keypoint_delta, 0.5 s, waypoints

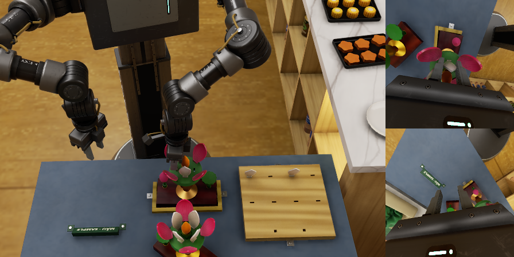R -312 1117 824, 1 100 0, 49 -1 87, 38. L -81 1207 841, -9 100 1, 4 0 100, 28. Base. Camera 1382, -1 78 63, 100 2 0

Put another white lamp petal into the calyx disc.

R501500499499501500499501500 L501502499501500520499500480 B500500500
